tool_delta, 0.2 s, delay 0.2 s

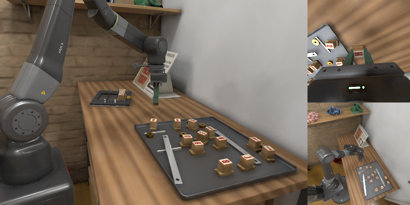R 23 271 893, 4 100 0, 0 0 100, 29. Base. Camera 365, 1 31 95, 100 -5 0

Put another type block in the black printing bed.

R564585497500499444471
